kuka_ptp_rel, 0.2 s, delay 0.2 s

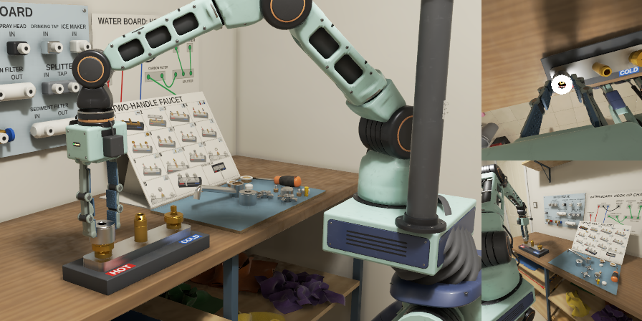R joints -61 41 -20 76 14 65 39, 416 438 115, 0 -1 -100, 1 -100 1, 46. Torso joints 272. Base. Camera -403 1182 467, 55 -81 -21, -82 -57 1

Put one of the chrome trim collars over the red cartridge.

PTP_REL {A1 0.06, A2 0.30, A3 0.11, A4 0.26, A5 0.08, A6 -0.56, A7 -0.07}
GRIP(36.9)
